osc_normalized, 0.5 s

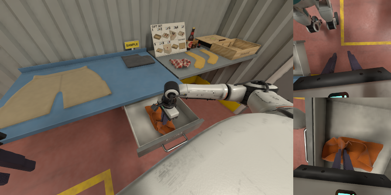R 352 -297 743, 0 0 -100, 99 -14 0, 9. L 359 238 948, 0 0 -100, 1 100 0, 45. Base. Head -32 46. Camera 139 -42 1281, 59 -37 -72, -52 -85 0

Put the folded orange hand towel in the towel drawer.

[-0.131, 0.002, 0.022, 0.000, 0.000, 0.000, 0.91, 0.000, 0.000, 0.000, 0.000, 0.000, 0.000, 0.29, 0.000, 0.000, 0.000, 0.000, 0.000]
